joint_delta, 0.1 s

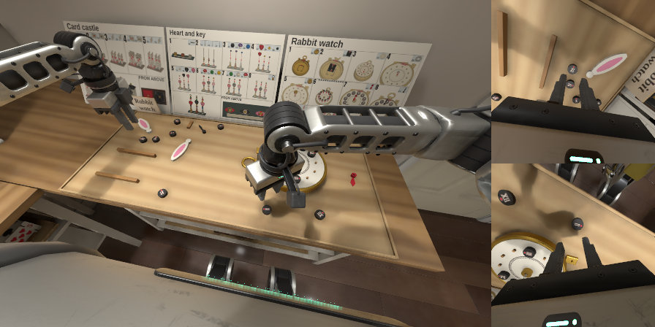R joints 80 19 -91 117 -101 90 -119, 312 -12 66, 1 0 -100, -61 79 0, 35. L joints 78 67 -79 78 -95 89 108, 469 456 90, 0 0 -100, 99 14 0, 26. Torso joints 355. Base. Head 10 53. Camera 113 13 440, 59 10 -80, 17 -98 0

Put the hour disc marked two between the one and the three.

R488497476542481491452500 L500500500500500499500500 B500500500
